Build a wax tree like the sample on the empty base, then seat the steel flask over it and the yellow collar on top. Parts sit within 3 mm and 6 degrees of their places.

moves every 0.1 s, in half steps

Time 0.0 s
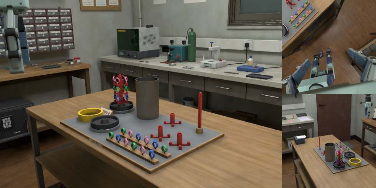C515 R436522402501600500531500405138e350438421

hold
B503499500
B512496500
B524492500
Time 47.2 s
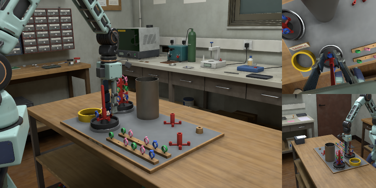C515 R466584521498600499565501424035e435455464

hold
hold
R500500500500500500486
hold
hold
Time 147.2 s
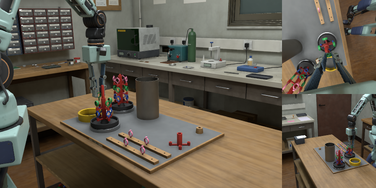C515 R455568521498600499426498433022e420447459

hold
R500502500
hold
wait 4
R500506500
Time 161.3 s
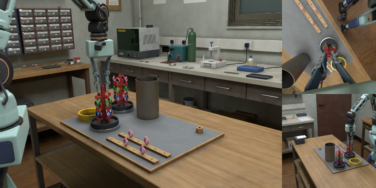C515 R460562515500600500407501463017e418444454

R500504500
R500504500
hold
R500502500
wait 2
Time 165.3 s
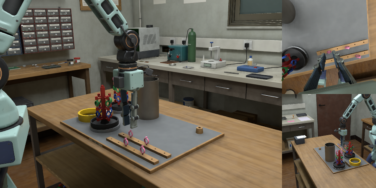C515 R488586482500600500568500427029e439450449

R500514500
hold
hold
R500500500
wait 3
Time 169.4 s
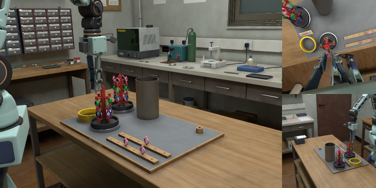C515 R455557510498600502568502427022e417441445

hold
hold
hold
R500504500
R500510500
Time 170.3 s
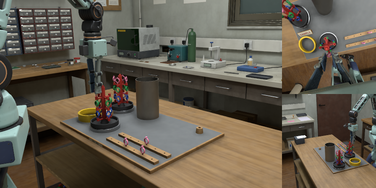C515 R455561510498600502568503427022e418442446

R500506500
hold
hold
hold
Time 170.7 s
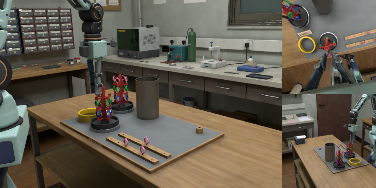C515 R455561510498600502568503427022e418442446

hold
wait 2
R500500500500500500513
hold
hold
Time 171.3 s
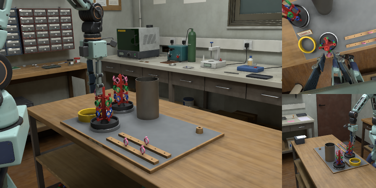C515 R455561510498600502568503427035e418442446

hold
hold
hold
hold
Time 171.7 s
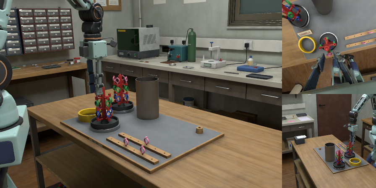C515 R455561510498600502568503427035e418442446

hold
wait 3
R500500500495500503500
R500500500490500505500
R502502501491500503500
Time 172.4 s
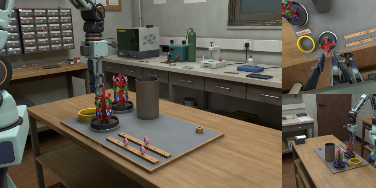C515 R455561510496600497568501426035e420443448

hold
hold
hold
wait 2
R500500500500500500486
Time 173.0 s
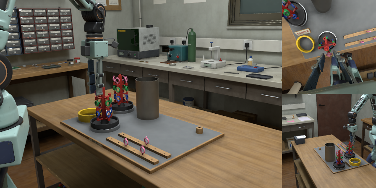C515 R455562510496600496568500426035e420443449

hold
hold
hold
hold
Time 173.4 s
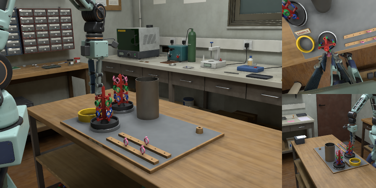C515 R455562510496600496568500426022e420443449

hold
R500494500
R500490500
R500488500
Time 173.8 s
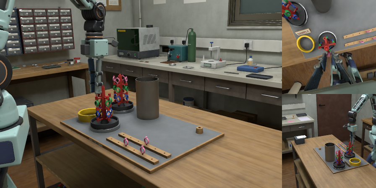C515 R455560509496600496568500426022e420443449

R500488500
hold
hold
R500500500499502496500
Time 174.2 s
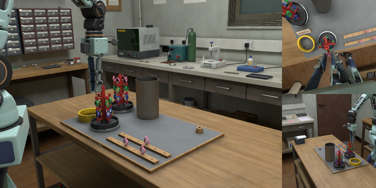C515 R455559509496600496568500426022e419442448

R498498501500502492500
R496496501501502490500
R496496499501502490500
R498498499500502494500
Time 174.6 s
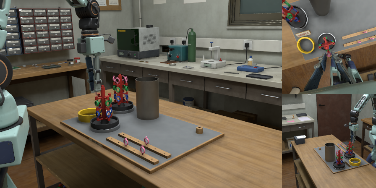C515 R454558509503600497566495425022e416441447

hold
hold
hold
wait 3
R500504500
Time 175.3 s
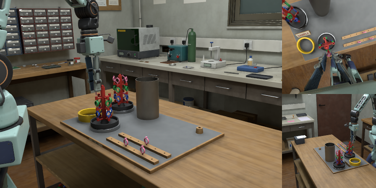C515 R454558510504600497566495425022e416441447

R500508500502500501500
R500512500
R501510498
R500508500
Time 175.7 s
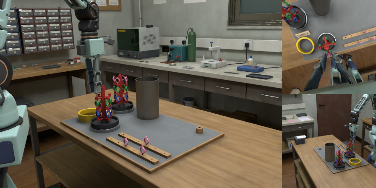C515 R454560509503600497566496425022e417442447

R500506500
R500506500
hold
hold
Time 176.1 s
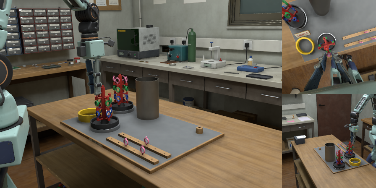C515 R454561509503600497566496425022e417442447

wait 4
R500500500500500500513
hold
hold
hold
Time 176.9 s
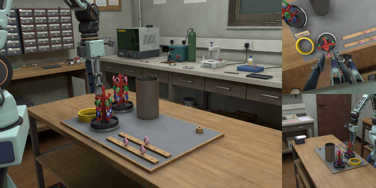C515 R454561509503600497566496425035e417442447

hold
hold
hold
hold
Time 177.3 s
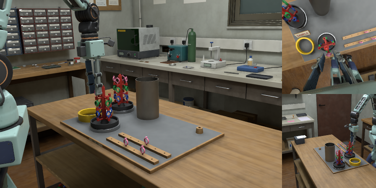C515 R454561509503600497566496425035e417442447

hold
hold
hold
hold
hold
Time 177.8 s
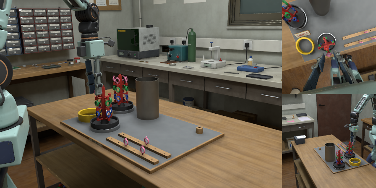C515 R454561509503600497566496425035e417442447

R500484500
R498468499
R495456490
R490456478500500500494
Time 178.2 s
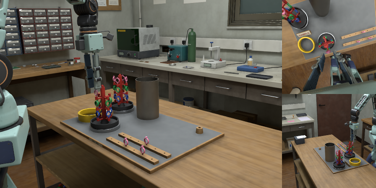C515 R453554508504600498566496425035e415440444

R484476457
R483504438
R506532425501500502500
R536550423
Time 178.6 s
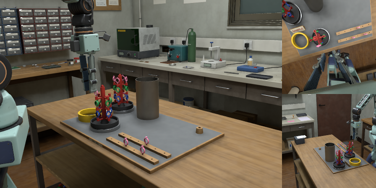C515 R453557494503600499566497425029e409438436

R559560424501500502500
R570560427501498502500
R578560430
R579558432
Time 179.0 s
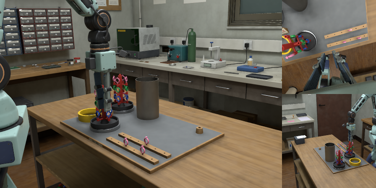C515 R469570479501600500567499426029e417440438

R577558433500500500500
R573556439502500501500
R561554450e559522518
R543548463e549522517
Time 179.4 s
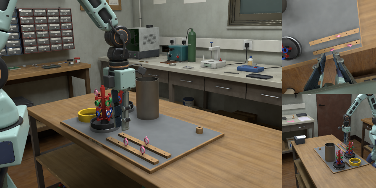C515 R483582467500600501567501426029e431444442

R523536480e534516512
R509526490e520512508
R502514499
hold
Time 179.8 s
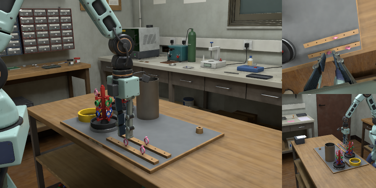C515 R485587465500600501567500426029e436447443

hold
hold
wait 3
R500510500
R500520500
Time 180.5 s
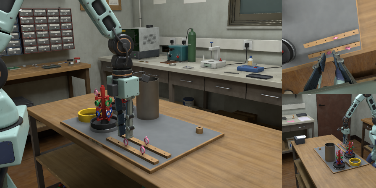C515 R485588465501600500567500426029e437447444

R500526500
R500526500
R500522500
R500514500
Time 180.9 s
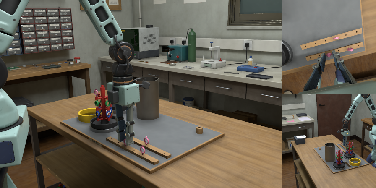C515 R485593465501600500567500425029e441450446

R500506500
hold
hold
R500500500500500500492
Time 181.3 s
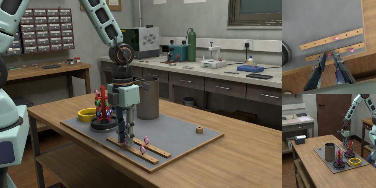C515 R485594465501600501567500425029e441450446

hold
hold
hold
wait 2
R500486500
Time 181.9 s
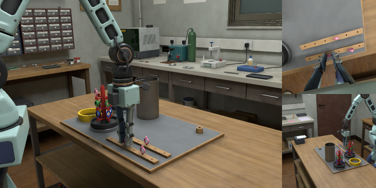C515 R485594465501600500567500425022e441450446

R499470504
R499454525
R495446551
R495442578
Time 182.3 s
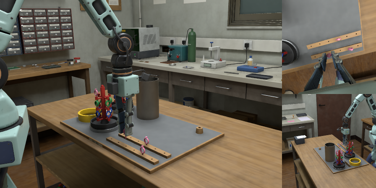C515 R485585470501600501567500426022e435447445

R492442594
R492444602
R491442604
R489442603
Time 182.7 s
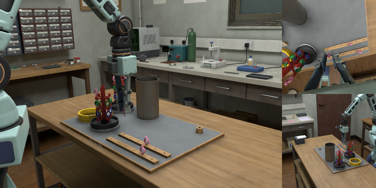C515 R483572492501600500567500426022e429446449

R489444603500500500500
R482446599
R475448591
R460454569
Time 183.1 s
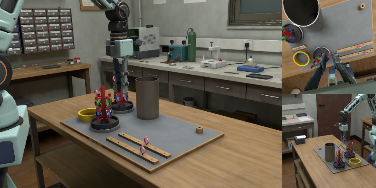C515 R479560513501600500567499426022e427447455

R448466547
R446484527
R452500515
R471512506500500500500
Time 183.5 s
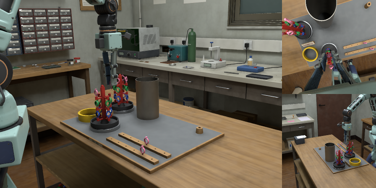C515 R468556520501600500567499425022e423446455

R489514501
R498510499
hold
hold
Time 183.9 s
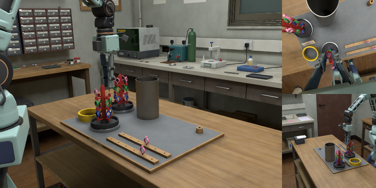C515 R466558520501600500567499426022e422446456

hold
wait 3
R500506500
R500510500500498500500
R500514500
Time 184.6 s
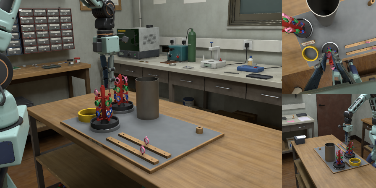C515 R466559520501600500567499426022e423446456

R500514500
R500512500
R500508500
R500504500
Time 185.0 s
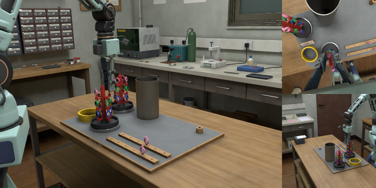C515 R466561520501600500567499426022e424447457

R500502500
hold
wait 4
R500500500500500500513
hold
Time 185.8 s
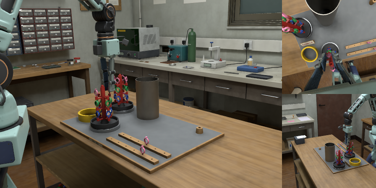C515 R466561520501600500567499426022e424447457

hold
hold
hold
hold
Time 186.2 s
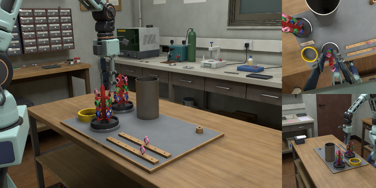C515 R466561520501600500567499426035e424447457

hold
hold
hold
hold
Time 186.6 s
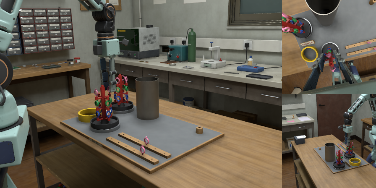C515 R466561520501600500567499426035e424447457

hold
hold
hold
hold
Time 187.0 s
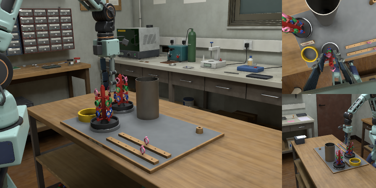C515 R466561520501600500567499426035e424447457

hold
R500486500
R502470501
R510456501
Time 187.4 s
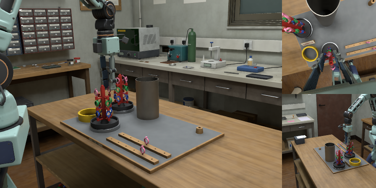C515 R466558520501600500567499426035e423446456

R525454499500500500494
R547474497
R563498492
R569524467
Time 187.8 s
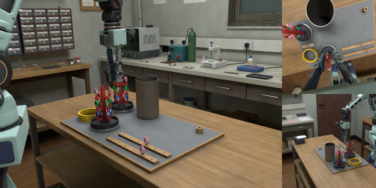C515 R475553519501600500567499426029e426447456

R567538439
R555544414
R545544407
R540544401
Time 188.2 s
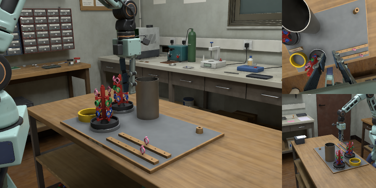C515 R488562503501600500567500426029e431447452

R539546399500500500500
R539546399e520502481
R538546401e524504484
R534550408500500500500
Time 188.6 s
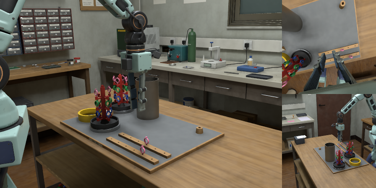C515 R497571482500600501568500426029e436448448

R533554414
R526554435
R517550457
R506540479
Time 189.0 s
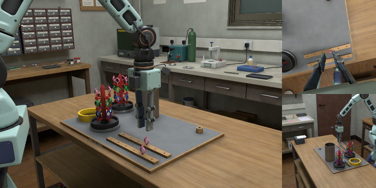C515 R502583467500600501567501426029e444451445

R502526492
R500512500
R500504500
hold
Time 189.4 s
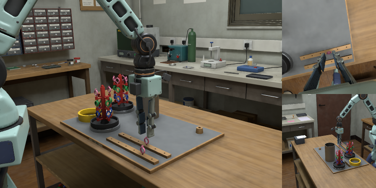C515 R503587466500600500568500426029e446452446

hold
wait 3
R500508500
R499518502
R499528502
